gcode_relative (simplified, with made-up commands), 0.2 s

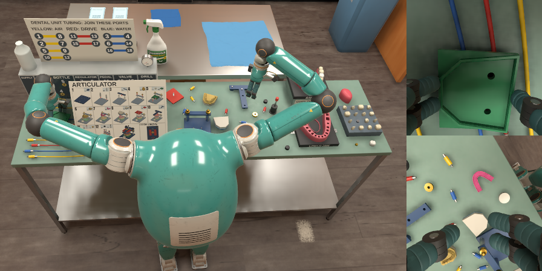R 292 -328 309, -1 0 -100, -80 60 1, 27, tips 0 -23 145, 12 21 146, -12 22 146. L 490 553 31, 0 0 -100, -94 34 0, 67, tips 0 44 146, 12 -40 146, -12 -40 146. Base. Camera -677 119 1387, 57 -15 -81, -17 -98 6

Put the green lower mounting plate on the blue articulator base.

T1 G91 G1 X0.0 Y0.0 Z0.0 A0.0 B0.0 C0.0 S27.5
T2 G91 G1 X-0.6 Y-0.2 Z8.5 A0.0 B0.0 C0.0 S52.4
T2 M100 (thumb) 0.0 -1.7 -0.6
T2 M100 (index) 0.0 1.7 -0.1
T2 M100 (middle) 0.0 2.1 -0.1
